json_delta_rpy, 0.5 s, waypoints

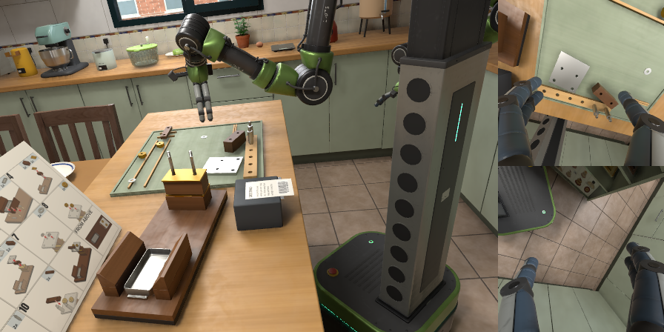R 151 -224 856, 42 -2 -91, 91 -4 42, 126, tips 0 -75 146, 12 74 147, -12 74 147. L 341 497 1052, 1 2 -100, 90 -44 0, 113, tips 0 66 145, 12 -65 146, -12 -65 146. Base. Camera -565 978 1386, 73 -50 -47, -61 -78 -11

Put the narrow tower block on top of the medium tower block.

{"right": {"position": {"x": 0.0, "y": -0.1, "z": -0.1}, "index": {"index_x": 0.0, "index_y": -0.1, "index_z": 0.0}, "middle": {"middle_x": 0.0, "middle_y": -0.1, "middle_z": 0.0}}, "left": {"position": {"x": 52.4, "y": -113.7, "z": -84.4}, "rotation": {"roll": -1.0, "pitch": -0.2, "yaw": -34.1}, "index": {"index_x": 0.0, "index_y": -0.5, "index_z": -0.1}, "middle": {"middle_x": 0.0, "middle_y": -0.9, "middle_z": -0.1}}, "base": {"forward": -0.1, "left": 0.1, "turn_left": 0.0}}
